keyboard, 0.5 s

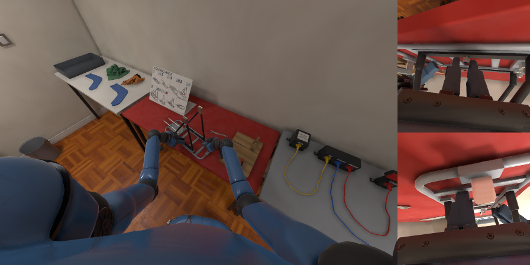R 39 780 513, -52 71 48, -68 0 -74, 0. L -109 767 533, 69 66 29, -39 0 92, 16. Base. Camera 805, 0 78 62, 100 0 0

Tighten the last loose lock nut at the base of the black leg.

L> f1 w1 q21
